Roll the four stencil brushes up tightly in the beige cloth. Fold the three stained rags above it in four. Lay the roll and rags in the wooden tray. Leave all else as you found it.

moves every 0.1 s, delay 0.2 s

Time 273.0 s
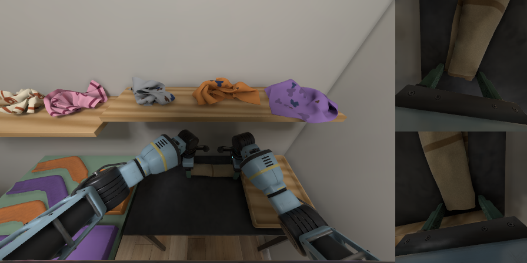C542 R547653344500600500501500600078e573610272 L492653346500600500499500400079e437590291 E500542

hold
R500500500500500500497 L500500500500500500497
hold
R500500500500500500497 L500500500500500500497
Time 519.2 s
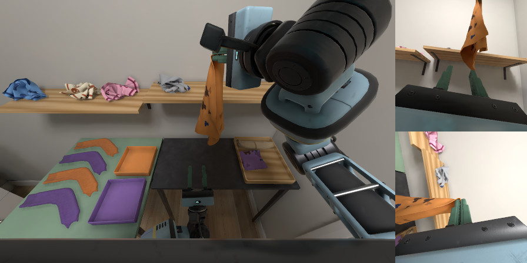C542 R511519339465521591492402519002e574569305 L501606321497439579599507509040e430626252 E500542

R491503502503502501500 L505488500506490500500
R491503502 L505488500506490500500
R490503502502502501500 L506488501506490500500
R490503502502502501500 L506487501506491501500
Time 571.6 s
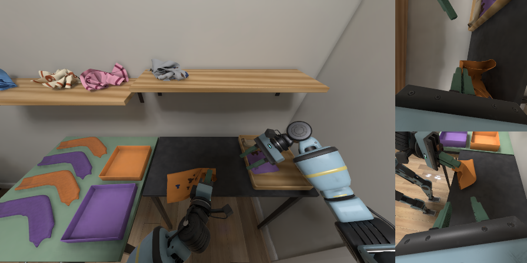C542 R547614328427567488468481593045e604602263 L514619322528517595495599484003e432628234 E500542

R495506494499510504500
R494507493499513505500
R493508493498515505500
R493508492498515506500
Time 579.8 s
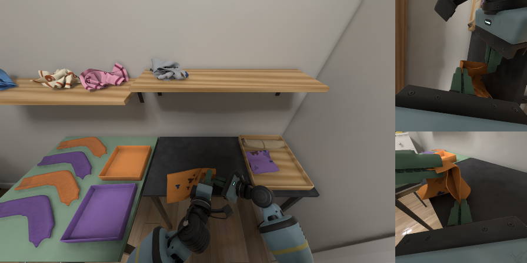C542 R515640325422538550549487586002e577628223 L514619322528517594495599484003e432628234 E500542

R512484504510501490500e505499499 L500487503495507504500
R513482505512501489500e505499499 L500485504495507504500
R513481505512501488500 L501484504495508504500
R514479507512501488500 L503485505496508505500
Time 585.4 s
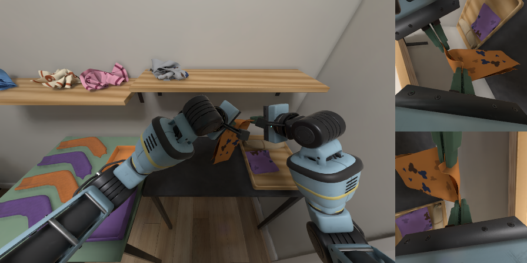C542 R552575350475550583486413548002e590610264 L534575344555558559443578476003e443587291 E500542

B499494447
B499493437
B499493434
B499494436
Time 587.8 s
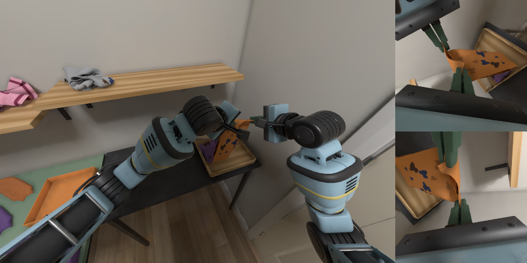C542 R552575350475550583486413548002e590610264 L534575344555559559443578476003e443587291 E500542

hold
hold
hold
hold
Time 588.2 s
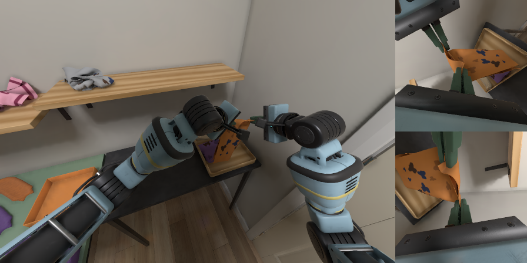C542 R552575350475550583486413548002e590610264 L534575344555559559443578476003e443587291 E500542

hold
hold
hold
hold
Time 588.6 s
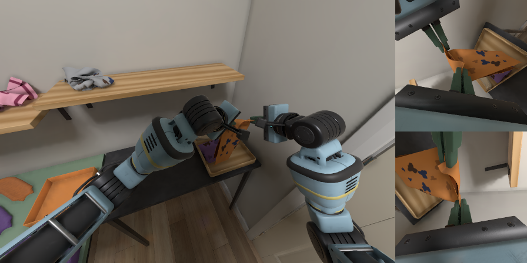C542 R552575350475550583486413548002e590610264 L534575344555559559443578476003e443587291 E500542

hold
hold
hold
hold
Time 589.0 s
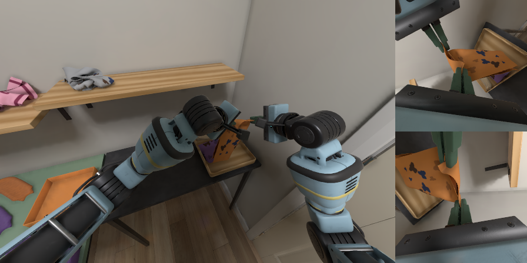C542 R552575350475550583486413548002e590610264 L534575344555559559443578476003e443587291 E500542

hold
hold
hold
hold
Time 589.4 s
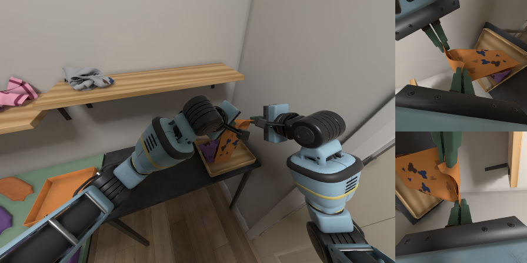C542 R552575350475550583486413548002e590610264 L534575344555559559443578476003e443587291 E500542

hold
hold
hold
hold
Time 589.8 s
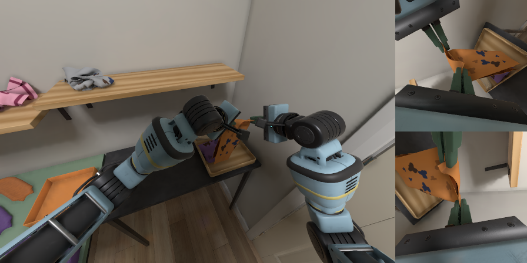C542 R552575350475550583486413548002e590610264 L534575344555559559443578476003e443587291 E500542

hold
hold
hold
hold
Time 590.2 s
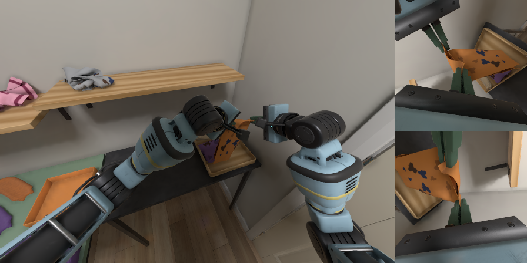C542 R552575350475550583486413548002e590610264 L534575344555559559443578476003e443587291 E500542

hold
hold
hold
R500502500 L500503501
R500504500500501500500 L500507502500501500500
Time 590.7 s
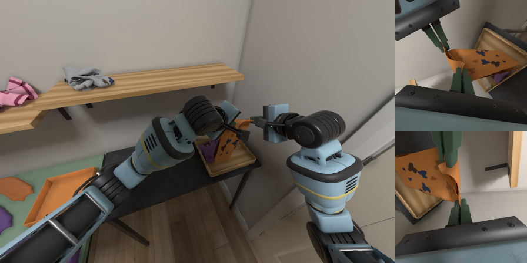C542 R552575350475550583486413548002e590610264 L534575344555559559443578476003e443587291 E500542

R500506500 L499511503500502500500
R499508501500502500500 L499513503500502500500
R500509501 L499514504500502500500
R500509500500502500500 L499514504500502501500
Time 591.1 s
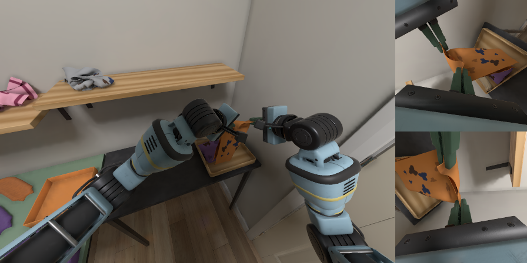C542 R552578350476550583487413548002e589611263 L534579345556558558443579477003e442589290 E500542

R500508500500502500500 L499514504500502501500
R500508501500502500500 L499514503500502500500
R500507501 L498512503500502500500
R500505500500501500500 L498509502
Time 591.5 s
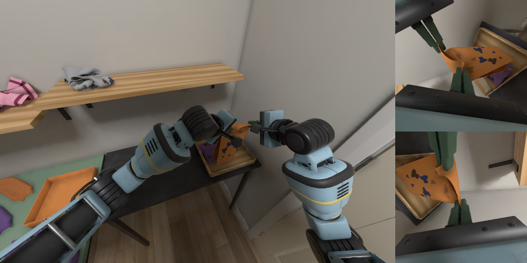C542 R552581351478550584488413548002e589612261 L534584346558559557442578479003e440591289 E500542

L499505501
hold
hold
R501499500
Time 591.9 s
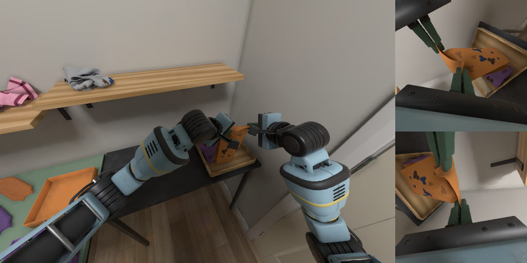C542 R552583351479550584488414549002e588613260 L534587347559558556442579480003e439592288 E500542

hold
hold
hold
hold
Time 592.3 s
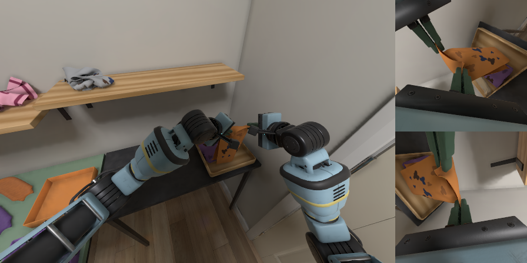C542 R552583351479550584488414549002e588613260 L534587347559558556442578480003e439592288 E500542

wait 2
R501502498 L499503499
R501506496 L500507497
R501510495 L501511496
R500513496 L501513496
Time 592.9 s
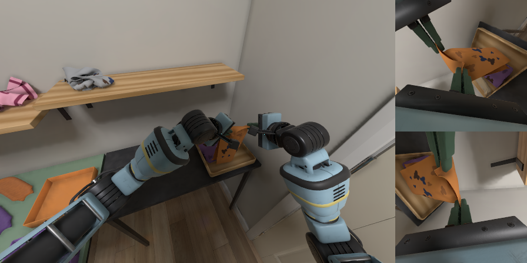C542 R552584351479550584488414549002e588614259 L534588347559559556441578480003e439593288 E500542

R497514500 L499514499501500501500
R496513504499499499500 L497513504501501502500
R494513508 L495512508502501502500
R494512510499499500500e492502501 L494512509502501502500
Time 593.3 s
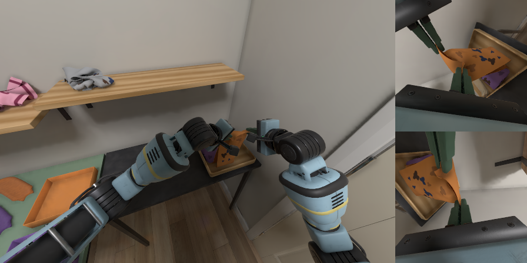C542 R551589349479550584488413549002e589616255 L534593345558559556441578480003e438595286 E500542

R493512512499499500500 L493513510
R493512512499499500500 L493511511501500501500
R493512512499499500500 L493511512501500502500
R493511512499499500500 L493511511
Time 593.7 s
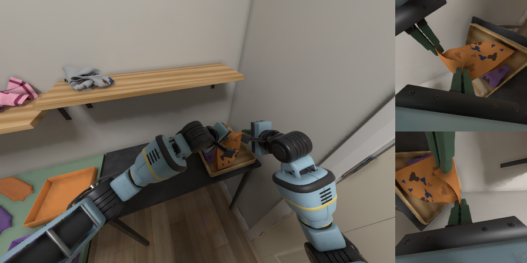C542 R549594354478552583487414550002e586616255 L532599349558559557439577482003e436596285 E500542

R493510513498500500500 L493510511500500501500
R493511513498500499500 L493510511500500501500
R493511513498499499500 L493510512500500502500
R494511512 L493510512
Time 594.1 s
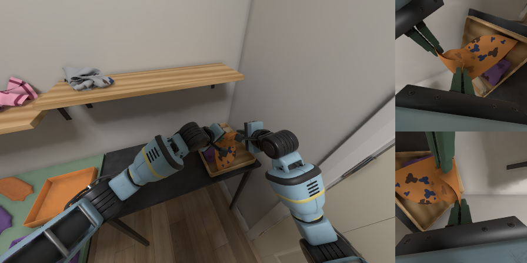C542 R545599359478554581486416552002e584616258 L529603354556560557437576483003e434596285 E500542

R494511512498499500500 L493510512
R493510513 L493511512500499500500
R493510513498500499500 L494510512500499501500
R494511512498500499500 L494510511
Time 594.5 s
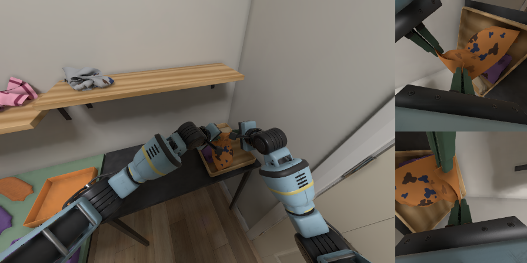C542 R543604365477556580484417554002e582615261 L526608359555561557436575483003e433595286 E500542

R496508510498499500500 L495508509
R497506507 L496506507499499500500
R498503503 L498503503
hold
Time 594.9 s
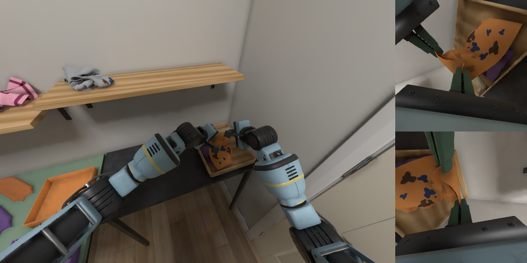C542 R540609371477559578483419556002e579613265 L523613365555561557436574482003e434595286 E500542

hold
hold
hold
R499499504 L498499504
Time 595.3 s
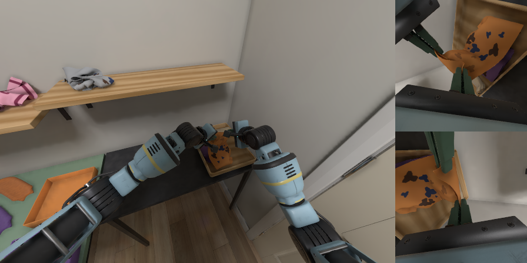C542 R539609371477559578483419556002e579613265 L523613365554562557436574481003e434595286 E500542

R497499507 L497498507
R494498511501500500500 L495497510501500500500
R493497514502500500500 L493497513
R493496515 L492496515501500499500
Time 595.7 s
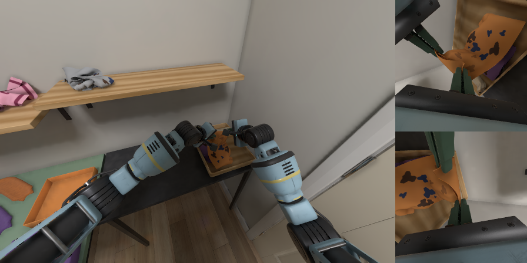C542 R538609374476558578483419556002e577611267 L522613368554561558436574481003e434594287 E500542

R493496515502500501500e489494510 L493496515
R493497515 L493497514
R493497516 L494497513
R493497516500499500500 L494497514500499500500
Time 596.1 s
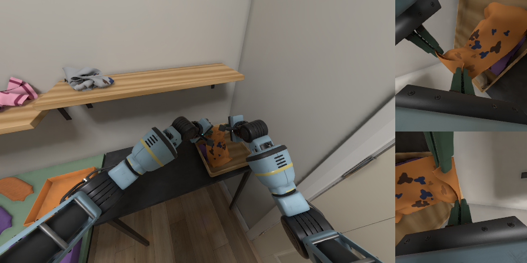C542 R535607380476556579484417554002e575609270 L519611373555560558436575482003e433591289 E500542

R494497515 L494497514
R495498511 L495497511501499500500
R496498508 L496498508
hold
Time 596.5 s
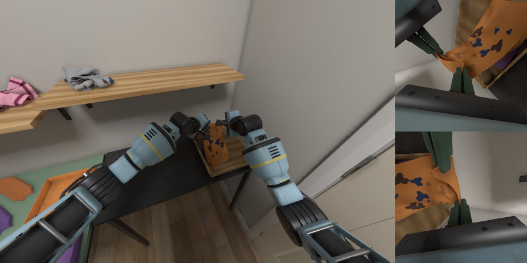C542 R532606387475556579483417554002e571605275 L516610379554560559437575481003e434588291 E500542

R500500501500499500500 L499499501
hold
hold
hold
